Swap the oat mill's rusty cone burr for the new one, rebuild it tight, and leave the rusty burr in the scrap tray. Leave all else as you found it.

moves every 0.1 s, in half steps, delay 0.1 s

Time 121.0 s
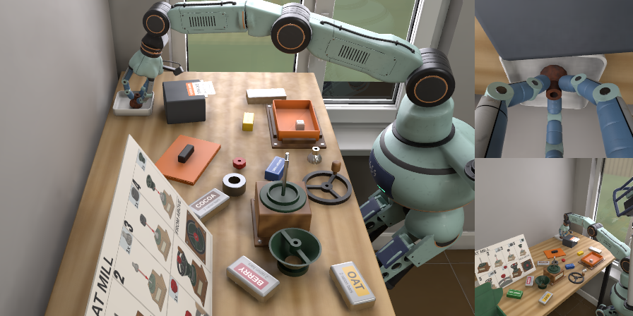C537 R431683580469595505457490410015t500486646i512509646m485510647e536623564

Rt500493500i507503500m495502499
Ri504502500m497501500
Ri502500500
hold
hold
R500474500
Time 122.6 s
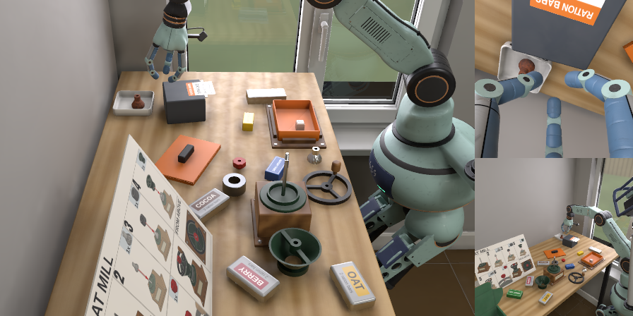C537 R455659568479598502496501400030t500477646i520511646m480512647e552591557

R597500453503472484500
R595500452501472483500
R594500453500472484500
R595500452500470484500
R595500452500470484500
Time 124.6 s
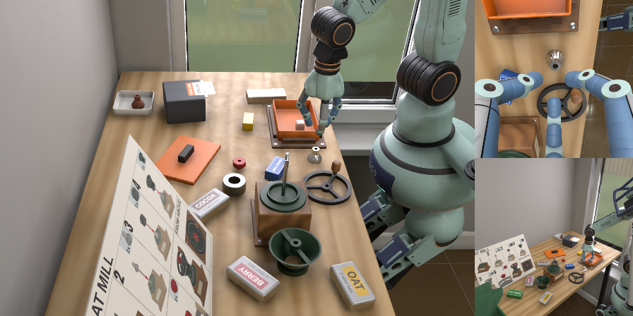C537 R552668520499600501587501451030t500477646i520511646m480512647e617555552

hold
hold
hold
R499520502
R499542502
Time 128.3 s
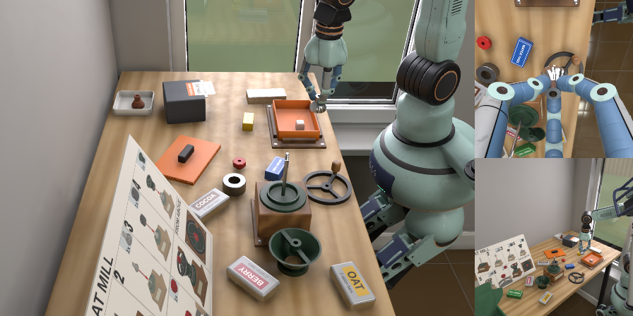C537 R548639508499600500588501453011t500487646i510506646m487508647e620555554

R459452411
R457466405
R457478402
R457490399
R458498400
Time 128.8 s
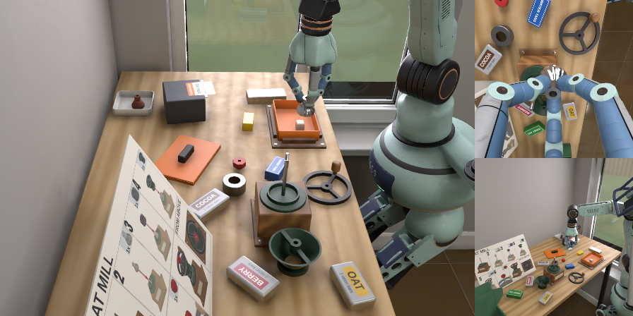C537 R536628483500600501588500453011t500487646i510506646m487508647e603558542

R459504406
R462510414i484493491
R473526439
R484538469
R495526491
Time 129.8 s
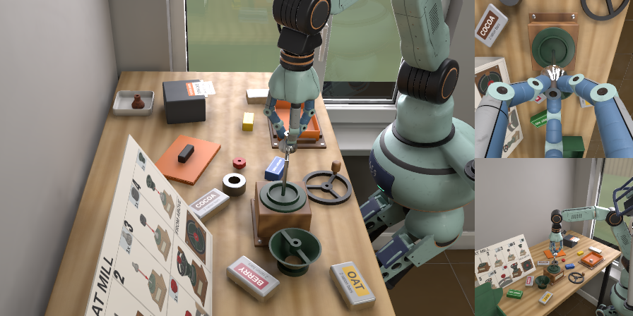C537 R527635461500600500588500453011t500487646i510506646m486508647e587568523

R501512498
R501514498
R500514500
R500512500
R500510500
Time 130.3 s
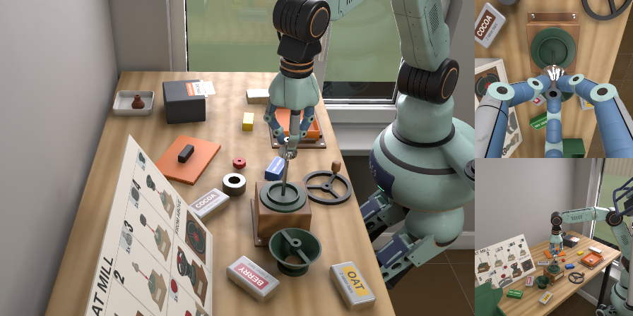C537 R527638460500600500588500453011t500487646i510506646m487508647e587568523

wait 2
R500500500
hold
R500502500
R502516501
R500534503
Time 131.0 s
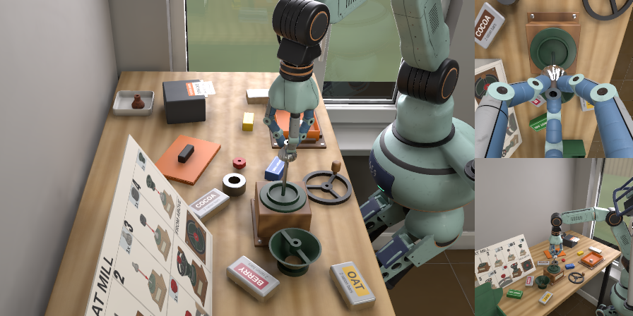C537 R527639460500600500588500453011t500487646i510506646m486508647e587568523

R499548502
R500556500t499512494i485494491m518488488
R500562500
R500562500
R500556500
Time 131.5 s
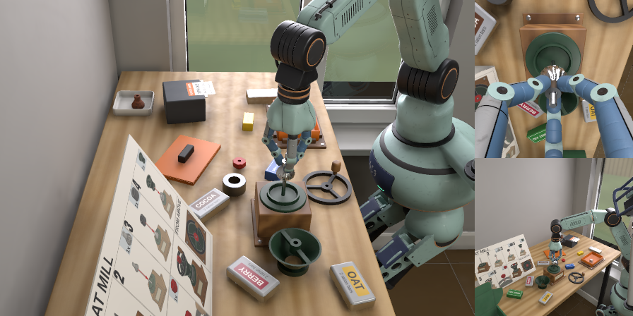C537 R527653460500600500588500453011t500487646i510507646m486508647e585570521

R502548501
R502536501
R500522500t499509496i489495494m515491492
R500510500t500503499i496498499m505497498
Rt500499500i501500500m499501500
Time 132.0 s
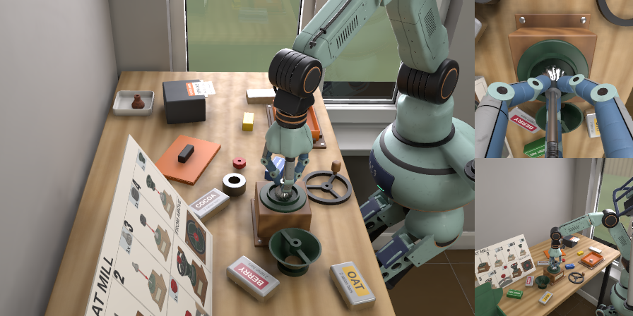C537 R527664460500600500588500453011t500487646i510507646m486508647e583572519

Rt500497500i503502500m497502500
Rt500495500i504503500m496502500
Rt500491499i509505499m493504499
Rt500492500i508504500m496503500
Rt500495500i506502500m498502500
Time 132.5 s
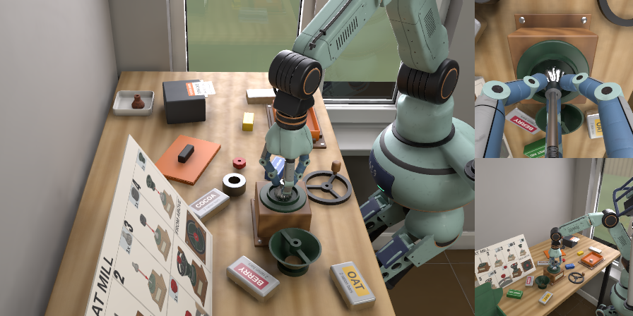C537 R527665460500600500588500453019t500483647i513509647m483510647e583572519

R500500500t500499500
hold
hold
R500480500
R500458500
R500436500
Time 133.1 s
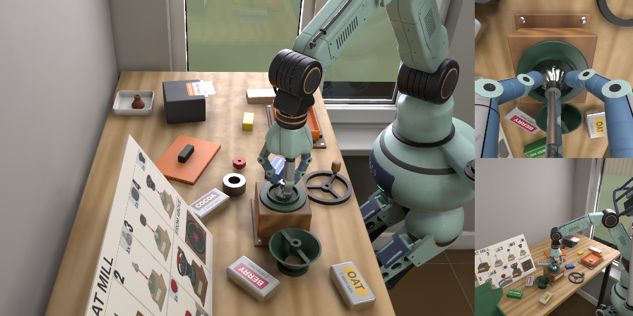C537 R527663460500600500588500453030t500477646i520512646m480512647e583571520

R500420500
R500414500
R497412500t500493500i505503500m495503499
R487426513501498498500t500482500i516509500m484509499
R474442528501494498500t500482500m484509500
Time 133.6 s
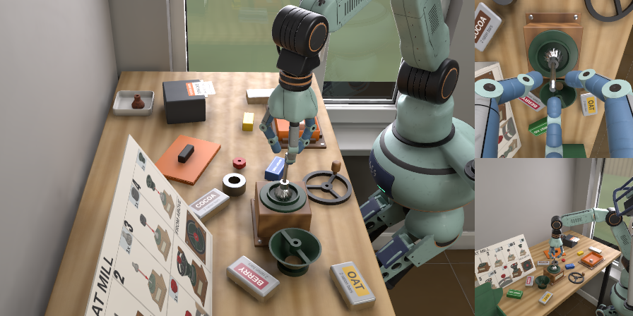C537 R527642461499600500588500453032t500476646i521512646m479512647e587568523

R452468548500492500500i512507500
R438492565500492500500
R430506575500492500500
R427514575500490500500
R435536568500490500500
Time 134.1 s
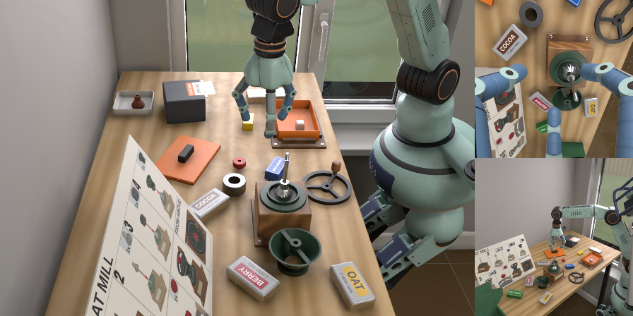C537 R514635475500600500591500459067t500458646i536521646m464521647e583569527

R447560557502490501500
R464582537502488501500
R481596520502490501500
R494602508502492501500
R499600502499492502500
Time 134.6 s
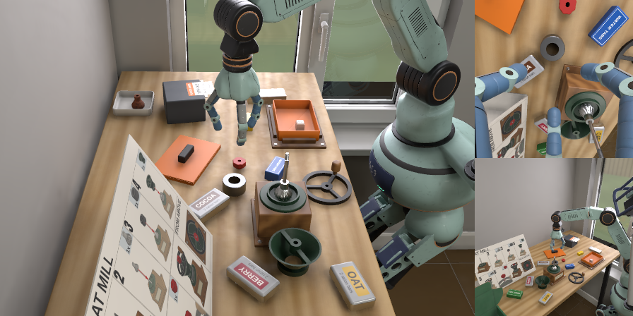C537 R501652488501600500595499468068t500458646i536521646m464521647e575573529

R500586500499494502500
R502562501500496500500
R502534501500496500500
hold
hold
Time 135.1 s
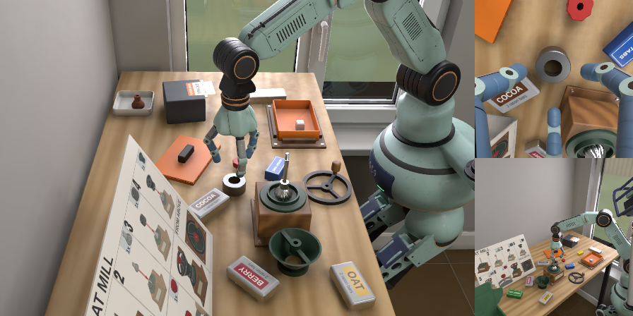C537 R501672488501600500596499474068t500458646i536521646m464521647e571577527

R501500498
hold
R500500500
R500512500
R500534500
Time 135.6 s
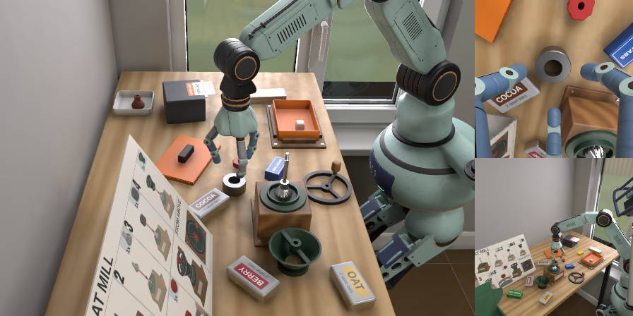C537 R501672488500600500597500474068t500458646i536521646m464521647e571576527

R498550499
R498556499502502501500
R500552500
R502540501
R502522501
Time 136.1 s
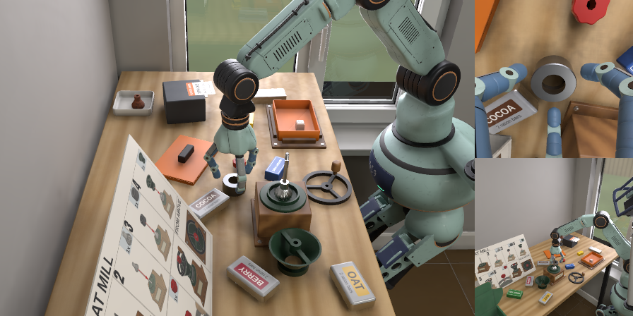C537 R501685488500600501596500473068t500458646i536521646m464521647e567580524

R500510500
hold
hold
Rt500504500i496498500m504497500
hold
Rt500504500i496498500m504497500
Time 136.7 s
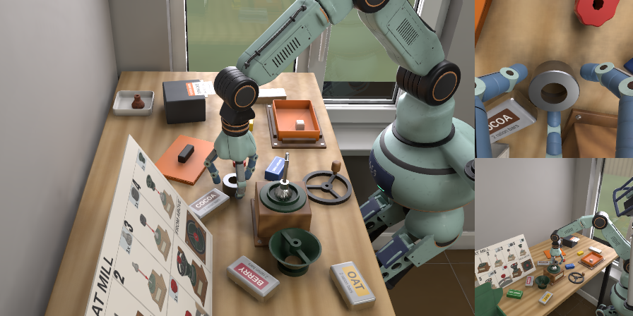C537 R501688488500600500596500473065t500460646i535520646m465520647e566581524

Rt500504500i496498500m505497500
Rt500504500i496498500m505497500
Rt500504500i496497500m505498500
Rt500504500i496497500m505497500
Rt500500501i499499500m502499499
Rt500508498i489494497m512493496
Rt500516494i479488491m522488490
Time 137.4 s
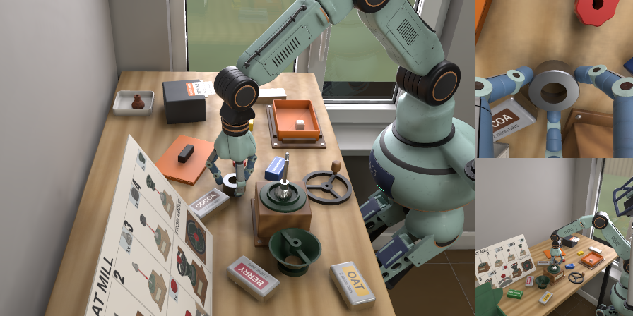C537 R501688488500600500596500473051t500466647i529517647m471516647e566581524

Rt500523491i472484486m528484486
Rt500521492i473485487
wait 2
R500474500
R500446500
R500422500
R500404500
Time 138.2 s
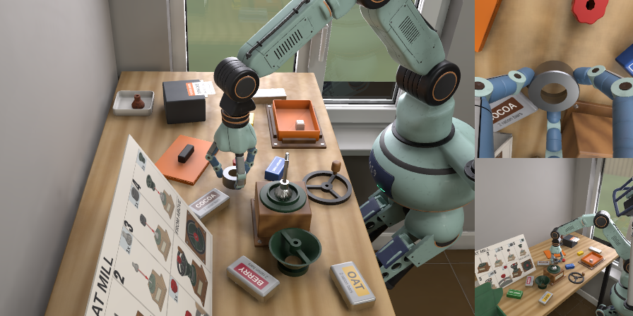C537 R501680488500600500596500473049t500467646i528516646m472516646e568579525

R500394500
R500394500
R498394499
R501394496
R510398488
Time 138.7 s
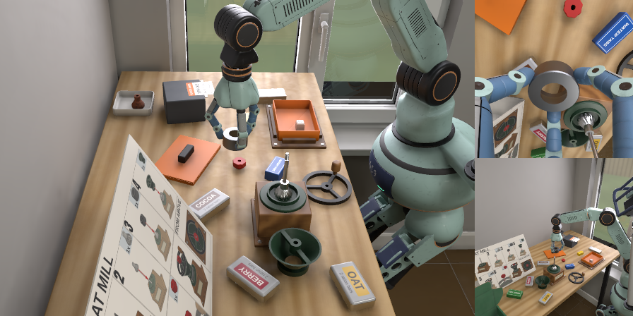C537 R501655488500600500596500473049t500467646i528516646m472516646e575573529

R523404475
R541422456
R556446440
R566470430
R570490425
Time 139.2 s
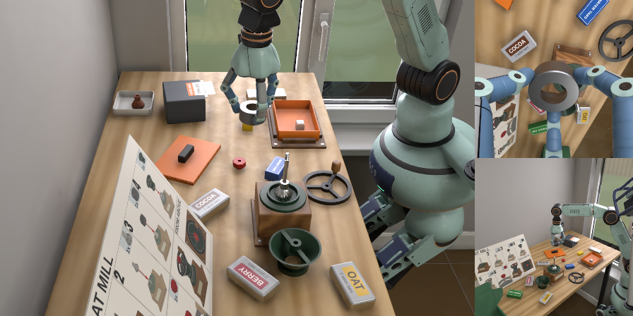C537 R511631477499600500596501473049t500467646i528516646m472516646e581570527

R569500427
R562508435
R541524456
R521536478
R508526494
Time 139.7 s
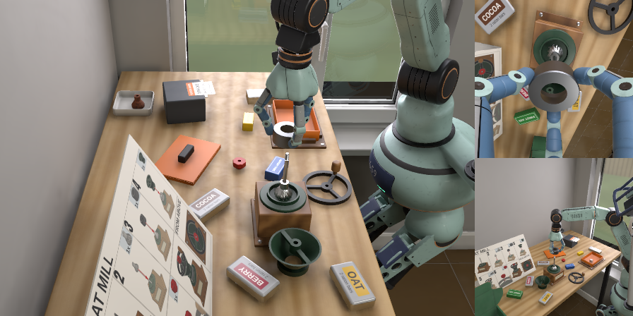C537 R526635461500600501596501473049t500467646i528516646m472516646e587568523

hold
hold
hold
R498518499
R498540496498498499500
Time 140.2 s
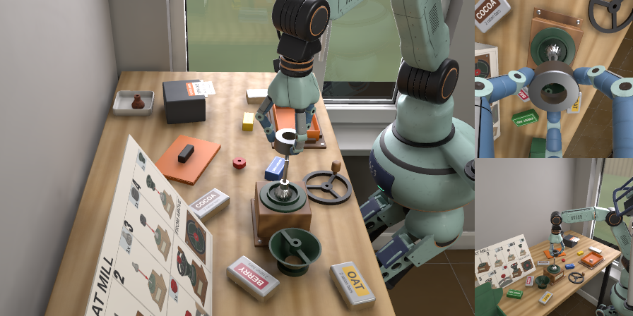C537 R527637460500600500596500473049t500467646i528516646m472516646e587568523

R500558497
R500566500
R502570501
R502568501
R500566500
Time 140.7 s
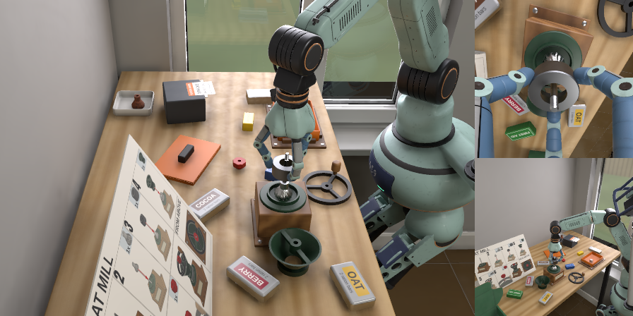C537 R527655460501600500597499474049t500467646i528516646m472516646e585570521

R500560500
R500544500
R502528501t500516494i480489491m521487491
R502514501t500505499i493496498m507495498
Rt500499500i501500500m499501500
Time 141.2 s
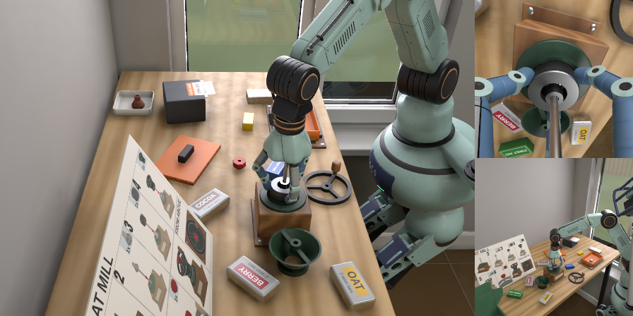C537 R527668460501600500597499474049t500467646i528516646m472516646e582573518

Rt500497500i503502500m497502500
R500504500502500501500t500496500i504503500m496503500
Rt500492500i508505500m493505500
Rt500494500i509505501m494504500
Rm496502500
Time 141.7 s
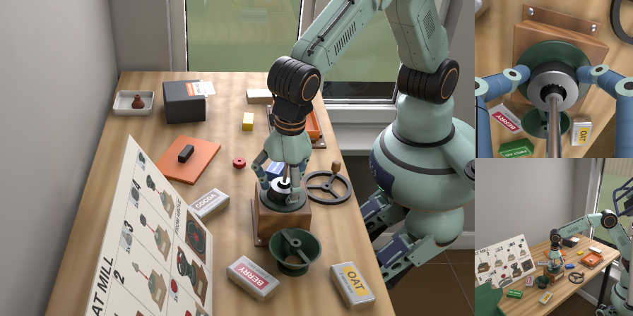C537 R527668460500600500597500474062t500460646i533519646m466520646e582573518

Ri502501500
hold
Ri499499500
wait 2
R500476500
R500450500
R500428500
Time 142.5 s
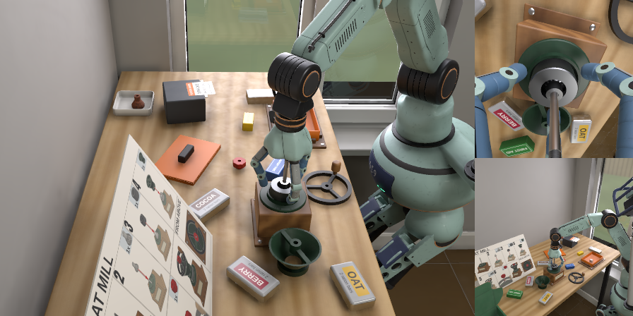C537 R527664460500600500597500474068t500458646i537521646m464521646e582572519

R500412500
R500404500
R500404497t500506500i495497500m505498500
R501418483500504500500t500512500i490494500m510495500
R505440463500508500500i490494500m510495500
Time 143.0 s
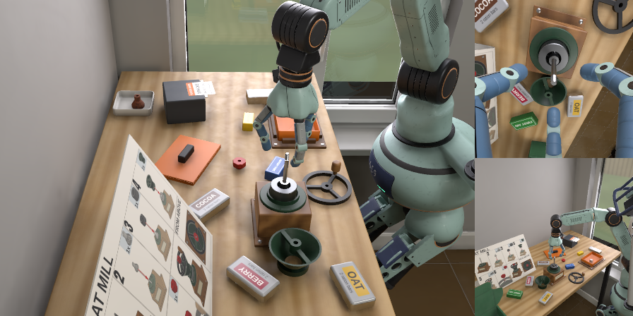C537 R527640459499600500596500473063t500460646i535520646m465520646e586569522

R509470432501510498500t500512500i490494500m510494500
R513492409501510498500t500502499i497498499m503498499
R513510399500510500500t500509497i488494496m511493496
R514522405500512500500t500502499i497499499m502499499
R510550428498512499500t500510497i489494496m511494496
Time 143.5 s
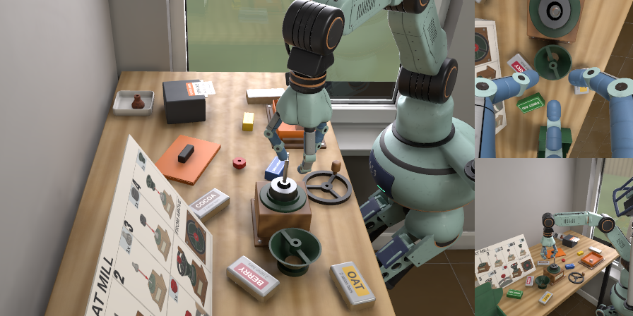C537 R530635438500600500593500464034t500474645i521512645m478512645e583577509

R506578453498512499500t500499502i502501502m499501502
R502594478499512502500t500503500i495497499m505497499
R502598494499510502500t500495503i505502503m495503503
R502582501500508500500t500505499i493496498m506496498
R499562502500506500500t500498501i504502502m496502502
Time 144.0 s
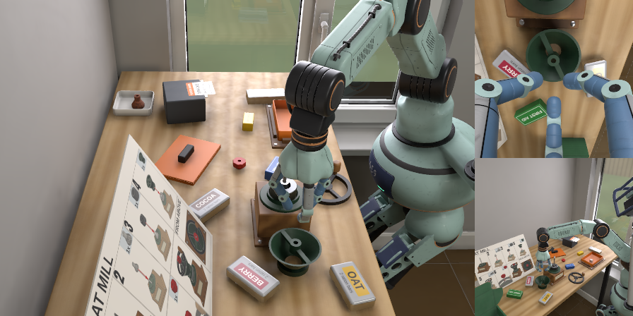C537 R531657430500600500589500455028t500476646i518511645m481511645e580584500

R500534500
hold
hold
hold
R497520500
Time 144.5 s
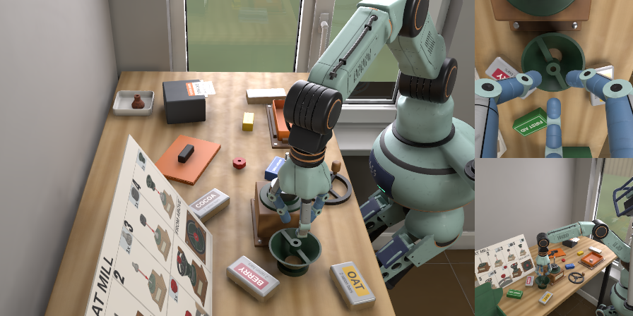C537 R531663430500600500588500453033t500476646i521512646m479512646e579585500

R499542502498502499500
R500552500
R500552500
R500542500
R500530500
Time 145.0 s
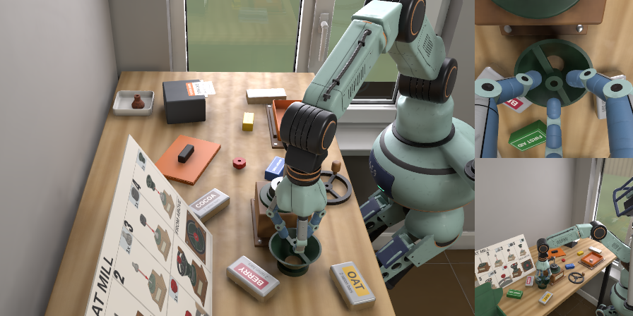C537 R531675430501600500588499452033t500476646i521512646m478512646e578588499

R500514500
hold
hold
Rt500504500i496498500m504498500
hold
Rt500504500i496498500m504498500
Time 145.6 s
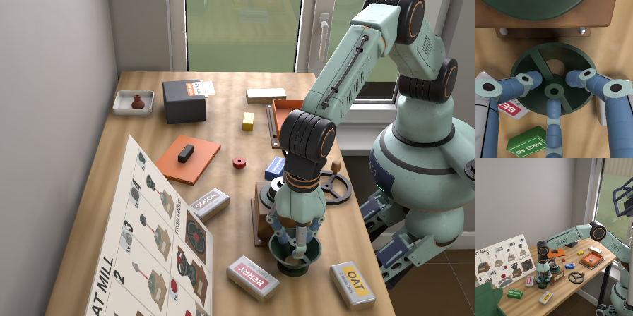C537 R531678430501600500588499452030t500477646i520512647m479512647e577589498

Rt500504500i496498500m504498500
Rt500504500i496498500m504498500
Rt500504500i496497500m505498500
Rt500504500i500499500m505498500
Rt500504500m505498499
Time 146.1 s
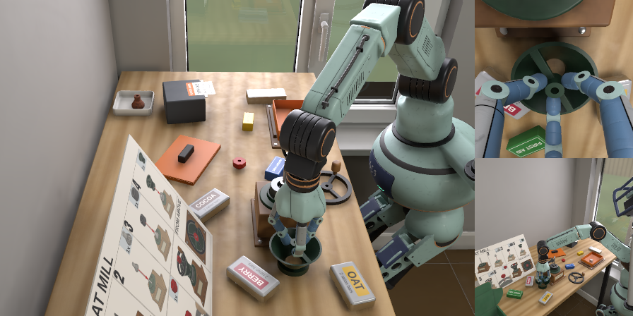C537 R531677430501600500588499452020t500483646i516509647m483509647e577589498

R500502500t500501500i500500499m506497499
Ri497499499m503499499
Rt500505497i491495496m508496496
Rt500511495i485491492m513493492
Rt500514493i482490490m517491490
Rt500509496i487493494m512494494
hold
Ri487494494
hold
R500496500
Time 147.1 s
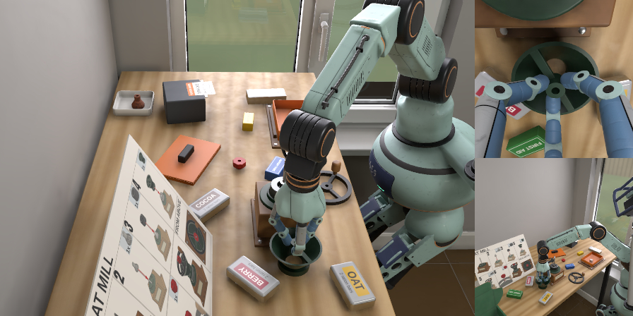C537 R531678430501600500588499452016t500485646i516508647m486507646e577589498

R500474500
R500446500
R500420500499506502500
R500404500500512500500i487493493m514494493
R500394500500514500500t500510495i485492492m515493492
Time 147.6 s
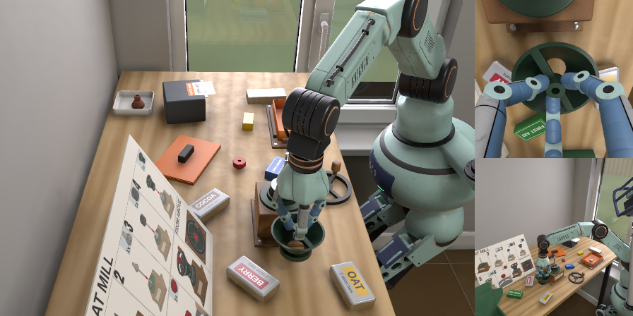C537 R531664430500600499586500450016t500485646i516509647m486507647e579586500

R500392500502516501500t500511495i483491491m517492491
R500390500503518500500t500512494m518492490
R499392502501518498500
R497396513500518500500
R496406530500520500500
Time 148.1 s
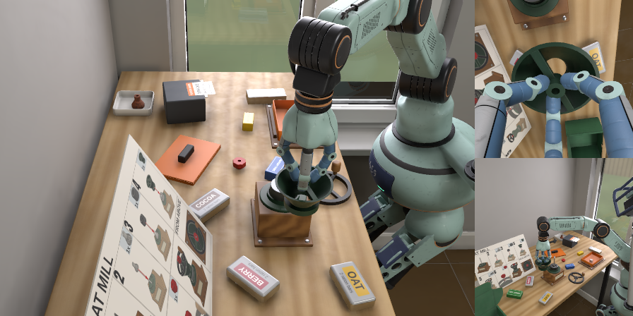C537 R531634430500600500577500436015t500486646i515508646m486507647e581584500

R491436560500520500500
R487464588501520498500
R484484604501518498500
R485498602500518500500
R489524579500518500500
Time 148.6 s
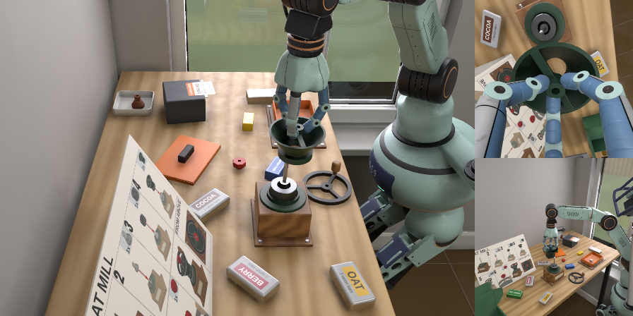C537 R528622451500600499564500423015t500486646i515508646m486507647e584574513

R493546552501516498500
R495568525
R498574506
R500548500
hold
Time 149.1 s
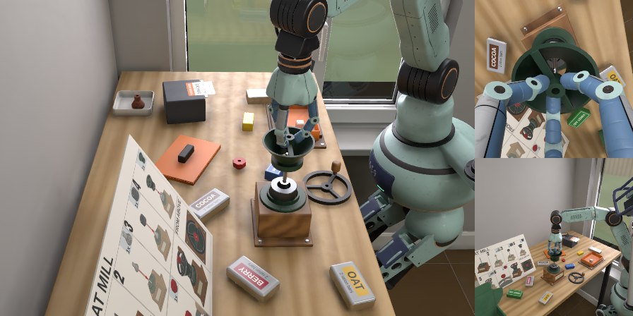C537 R526637460501600500557499418015t500486646i515508646m486507647e586568523

hold
hold
R498506499
R500512497
R500514497
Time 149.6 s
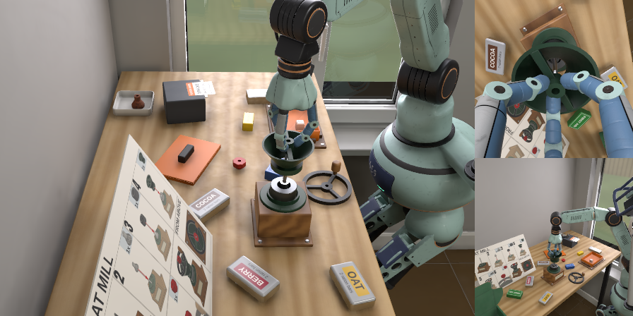C537 R526639460500600500557500418015t500486646i515508646m486507647e586569523

R500512500
R500510500
R500510500
Ri482492491
hold
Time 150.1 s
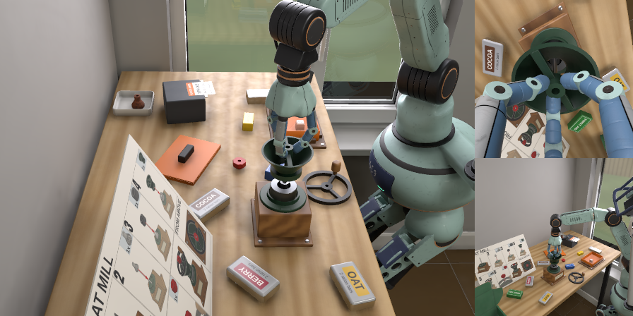C537 R526642460500600500557500418015t500486646i515508646m486507647e586569522

hold
R500516500
R500532500
R500538500
R502536501
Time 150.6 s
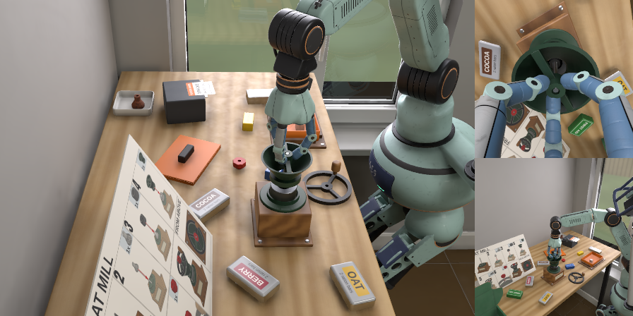C537 R526647460501600500557500418015t500486646i515509647m486507647e585569522

R500528500
R500520500t500508496i487494493m514494493
R500512500t500503499i495498498m505498498
Rt500499500i501500500m499501500
R500502500t500497500i502502500m497502500
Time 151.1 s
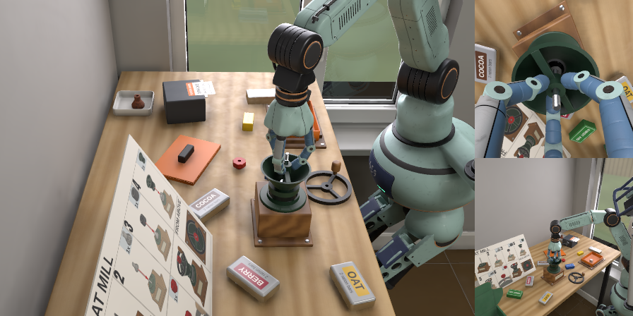C537 R526652460500600500557499418017t500485646i516509647m485507647e585570521

Rt500495500i504502500m495503500
Rt500490500i507504499m492505500
Rm493505500
Rt500495500i502502500m497503500
Rm500501500
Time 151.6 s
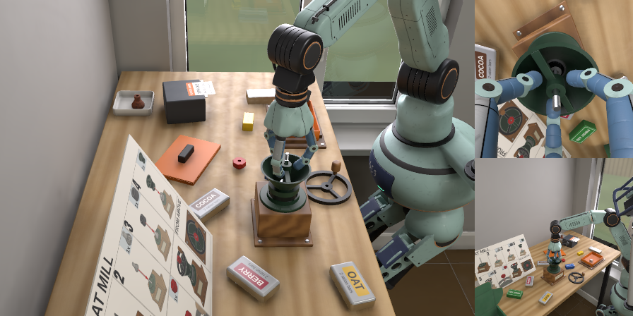C537 R526653460500600500557500418034t500475646i523513646m478512647e584570521

hold
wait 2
R500484500
R500466500
R500446500
R502434501t500497501i503501500m498501500
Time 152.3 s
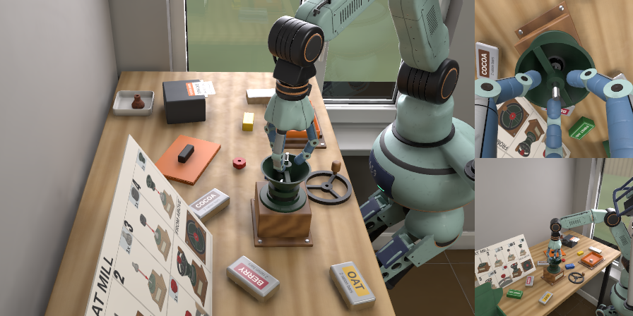C537 R526647460500600500557500418034t500475646i522513647m478513647e585570522

R511436512502502501500
R524446525
R544468544500502500500t500499500
R562488560
R570500569m499500500
